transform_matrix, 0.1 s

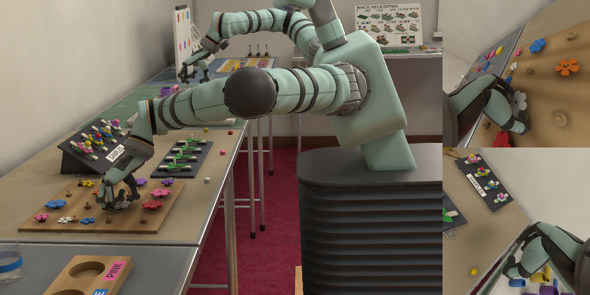R 548 -265 152, 0 0 -100, 98 18 0, 17, tips 14 18 90, 14 60 91, 6 36 62. L 590 403 10, 0 0 -100, -56 -83 0, 22, tips 13 -14 91, 14 -61 91, 5 -36 62. Base. Camera 205 1478 453, 15 -95 -28, -99 -14 -4
right matrix: -0.175 0.985 0.001 0.548 0.985 0.175 -0.001 -0.265 -0.002 0.001 -1.000 0.152; gripper: 0.017; thumb: 0.014 0.018 0.090; index: 0.014 0.060 0.091; middle: 0.006 0.036 0.062
left matrix: 0.825 -0.565 -0.003 0.590 -0.565 -0.825 -0.001 0.403 -0.002 0.002 -1.000 0.010; gripper: 0.022; thumb: 0.013 -0.014 0.091; index: 0.014 -0.061 0.091; middle: 0.005 -0.036 0.062
base: 0.000 0.000 0.000

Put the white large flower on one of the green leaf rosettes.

right matrix: -0.175 0.985 0.001 0.548 0.985 0.175 -0.001 -0.265 -0.001 0.001 -1.000 0.152; index: 0.014 0.061 0.091
left matrix: 0.825 -0.565 -0.003 0.590 -0.565 -0.825 -0.001 0.402 -0.002 0.002 -1.000 0.010; gripper: 0.005; thumb: 0.013 -0.019 0.089; index: 0.014 -0.057 0.090; middle: 0.005 -0.036 0.059
